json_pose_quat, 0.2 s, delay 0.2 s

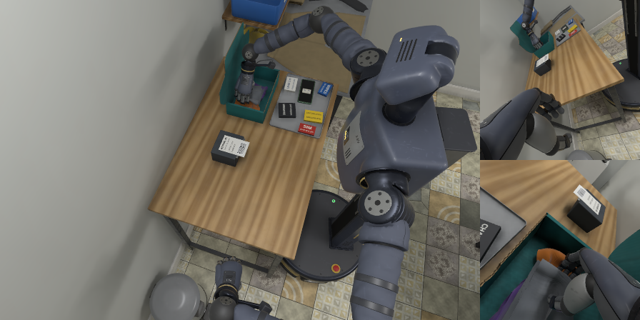R 461 -442 51, -5 -21 -98, 22 95 -21, 40, tips 15 19 124, 21 74 125, 4 74 125, -13 75 122, -28 76 109. L 427 383 193, 1 0 -100, -3 100 0, 38, tips 15 -20 125, 21 -73 125, 4 -73 126, -13 -73 121, -28 -76 109. Base. Camera 386 500 1217, 6 -46 -89, -99 -11 -1
{"right": {"position": [0.461, -0.442, 0.051], "rotation": [0.013, -0.114, -0.988, 0.106], "gripper": 0.040, "thumb": [0.015, 0.019, 0.124], "index": [0.021, 0.074, 0.125], "middle": [0.004, 0.074, 0.125], "ring": [-0.013, 0.075, 0.122], "little": [-0.028, 0.076, 0.109]}, "left": {"position": [0.427, 0.383, 0.193], "rotation": [0.003, -0.015, 1.000, 0.000], "gripper": 0.038, "thumb": [0.015, -0.020, 0.125], "index": [0.021, -0.073, 0.125], "middle": [0.004, -0.073, 0.126], "ring": [-0.013, -0.073, 0.121], "little": [-0.028, -0.076, 0.109]}, "base": [0.000, 0.000, 0.000]}

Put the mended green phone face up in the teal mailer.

{"right": {"position": [0.457, -0.443, 0.105], "rotation": [0.009, -0.122, -0.989, 0.078], "thumb": [0.015, 0.019, 0.125], "index": [0.021, 0.075, 0.126], "ring": [-0.013, 0.074, 0.122], "little": [-0.028, 0.077, 0.109]}, "left": {"index": [0.021, -0.074, 0.126], "little": [-0.027, -0.076, 0.109]}}
